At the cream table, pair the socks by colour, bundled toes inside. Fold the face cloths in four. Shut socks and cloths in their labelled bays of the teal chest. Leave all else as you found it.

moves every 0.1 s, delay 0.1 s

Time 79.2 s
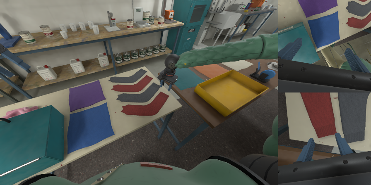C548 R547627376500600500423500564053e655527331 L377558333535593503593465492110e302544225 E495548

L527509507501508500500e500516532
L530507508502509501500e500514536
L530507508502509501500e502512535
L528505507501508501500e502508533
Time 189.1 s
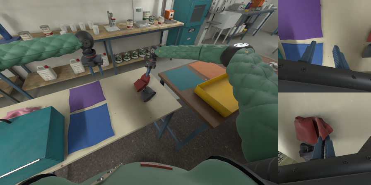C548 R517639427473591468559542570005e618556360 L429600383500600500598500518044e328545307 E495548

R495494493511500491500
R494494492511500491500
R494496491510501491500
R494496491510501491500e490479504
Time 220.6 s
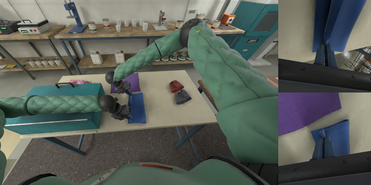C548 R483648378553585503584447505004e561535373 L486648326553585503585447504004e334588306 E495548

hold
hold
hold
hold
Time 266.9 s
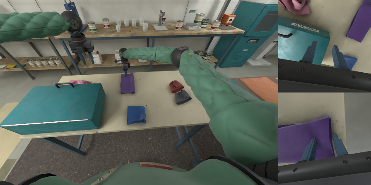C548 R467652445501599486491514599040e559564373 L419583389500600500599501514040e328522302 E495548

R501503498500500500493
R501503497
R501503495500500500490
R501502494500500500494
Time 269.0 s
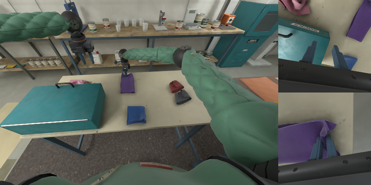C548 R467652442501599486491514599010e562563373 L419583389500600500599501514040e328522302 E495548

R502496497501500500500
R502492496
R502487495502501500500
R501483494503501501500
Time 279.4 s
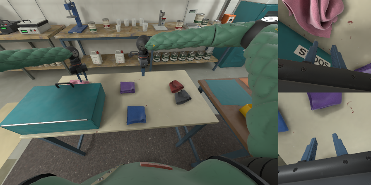C548 R506610399500600500491500600040e622531357 L386631400506597478585506552033e326542304 E495548

L502508498
hold
hold
hold
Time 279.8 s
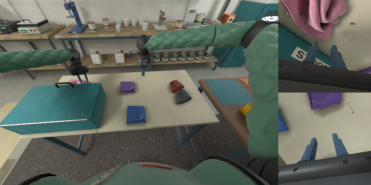C548 R506610399500600500491500600040e622531357 L387634400507597477584507553033e327543306 E495548

L501502500
L501506500
L501510499
L501512498
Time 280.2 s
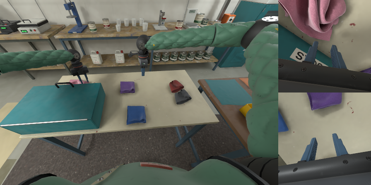C548 R505610399500600500491500600040e622531357 L387635400507597477584507553033e327543306 E495548

L501515498
L501517499
L501517499
L501518498
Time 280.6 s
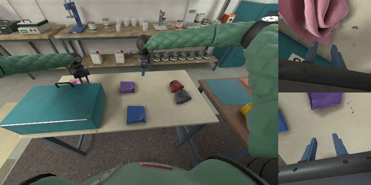C548 R505610399500600500491500600040e622531357 L387642400507597477584507553033e328546307 E495548

L501516498e504505506
L501514499
L502510499
L502508498
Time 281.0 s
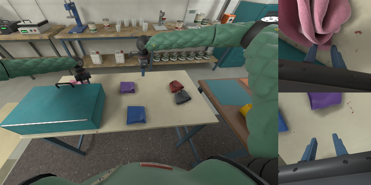C548 R506610399500600500491500600040e622531357 L387649400507597477584507553033e328549308 E495548

L501503499
L501501499501500500497
hold
hold
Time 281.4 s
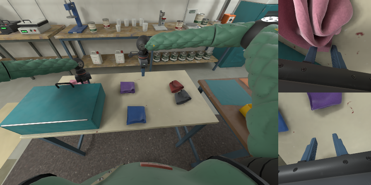C548 R505610399500600500491500600040e622531357 L387651400507597478584506553033e329550308 E495548

hold
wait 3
L501502499500500500503
L501503499
L501503498
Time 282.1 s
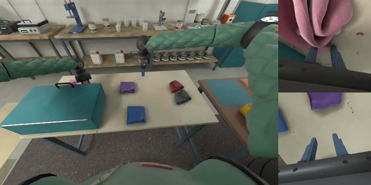C548 R505610399500600500491500600040e622531357 L387651400507597478584506553033e328550308 E495548

L501502498500500500497
L501503498
L501503499
L501503499
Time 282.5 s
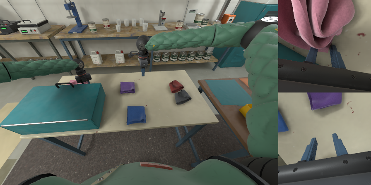C548 R505610399500600500491500600040e622531357 L387652399507597478584506553031e328551308 E495548

L501503498500500500495
L500503498
L499503497500500500495
L498503496
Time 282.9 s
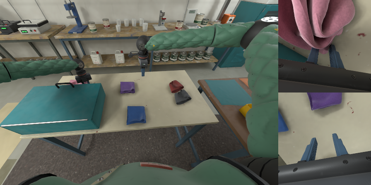C548 R505610399500600500491500600040e622531357 L387652399507597478584507553021e328551308 E495548

L498503496500500500494
L497503496
L497503497500500500496
L497502497
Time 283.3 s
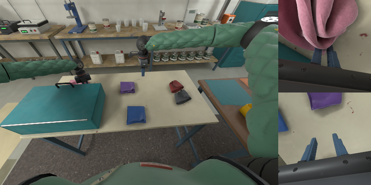C548 R505610399500600500491500600040e622531357 L385652399506597478584507553011e328551307 E495548

L498503497500500500495
L499503497500500500495
hold
L500502498
hold
L500503498500500500490
hold
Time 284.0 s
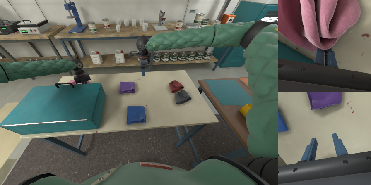C548 R505610399500600500491500600040e622531357 L385652398507597478584506553005e327551306 E495548

hold
hold
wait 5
R502500499500500501500 L500499499
R504500499 L500496500500501500500
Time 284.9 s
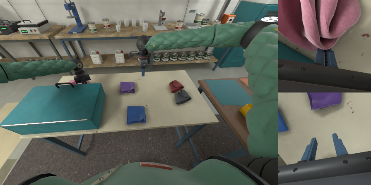C548 R505610399500600500491500600040e622531357 L385652398507597478584506553005e327551306 E495548

R506499500500500501500 L500490501501501500500
R507498500500500502503 L500484501502501500500
R509498500 L500479502502501501500
R510498500500500502500 L500477503502502501500
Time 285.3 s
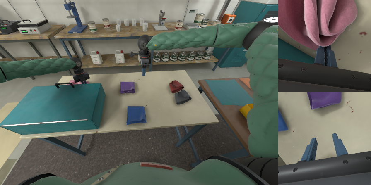C548 R507610399499600500491500600040e624531355 L385648398506598479585506553004e326549305 E495548

R510498501500500502500e503503498 L500475503502502500500e500490500
R511498501500500503500e509502495 L500474503502501500500e500489499
R511498500 L500474503502501500500e501490501
R511498500500500502500 L500475503502502500500
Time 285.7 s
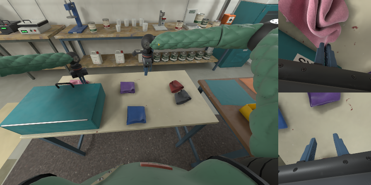C548 R511609399496600500491500600043e629532353 L384638400505598482586505551004e325545303 E495548

R511498501500500503503 L500473504502502501500
R512497501500500503500 L500472504503502501500
R512498501499500503500 L501471505503504501500
R512498501499500504500 L501470505503505500500e502488502
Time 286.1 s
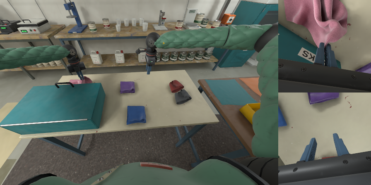C548 R515607400492600500491500600046e634532350 L384626402504599485587504549004e324540302 E495548

R512498501500500504500 L501469506503505500500
R513498500500500504500 L501469506504504501500
R513499501499499504500 L501468507504504501500
R513498501499499504503 L502467507503505501500
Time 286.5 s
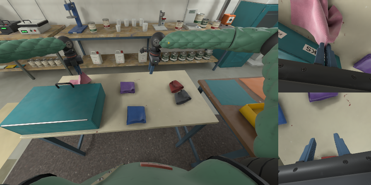C548 R520606401486599499491500600046e640535346 L384613405503599490590502543004e324536301 E495548

R513498501500500503500 L502468507503505501500e504486503
R513497501500500503500 L502468507504504501500
R513497501500500504500 L502467506504504501500
R514497501499500504500 L502467505503505501500
